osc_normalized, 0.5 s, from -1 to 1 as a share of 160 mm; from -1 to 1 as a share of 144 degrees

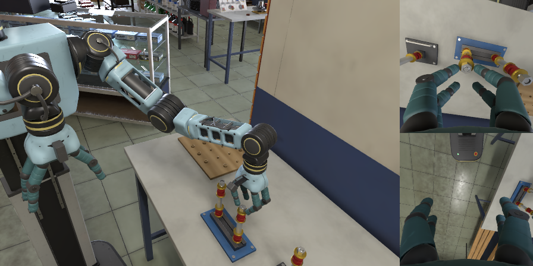R 412 -8 392, 0 0 -100, 0 100 0, 112, tips 19 -66 131, 19 66 131, -19 66 131, -19 -66 131. L 575 395 183, 0 0 -100, -100 4 0, 24, tips 18 20 131, 19 -20 131, -19 -20 131, -19 19 131. Base. Camera 883 -94 802, -60 57 -57, 67 74 3

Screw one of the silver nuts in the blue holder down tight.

[0.000, 0.000, 0.000, 0.000, 0.000, 0.000, -1.00, 0.000, 0.000, 0.000, 0.000, 0.000, 0.000, 0.000, 0.000, 0.000, 0.000, 0.000, 0.000, -0.091, -0.086, -0.001, -0.001, -0.002, 0.432, 0.58, 0.000, 0.000, 0.000, 0.000, 0.000, 0.000, 0.000, 0.000, 0.000, 0.000, 0.007, 0.001, 0.000, 0.000, 0.000]
